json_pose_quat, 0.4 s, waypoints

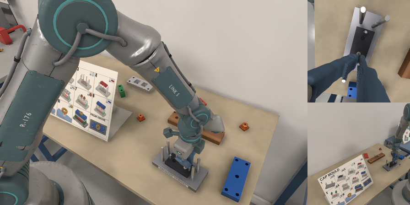R 485 -164 75, 0 0 -100, 98 19 0, 4. Base. Camera 154 -426 758, 45 57 -69, 75 -66 -6
{"arm": {"position": [0.485, -0.164, 0.075], "rotation": [0.001, -0.638, -0.770, 0.001], "gripper": 0.004}, "base": [0.000, 0.000, 0.000]}

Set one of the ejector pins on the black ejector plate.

{"arm": {"position": [0.486, -0.164, 0.074], "gripper": 0.015}}
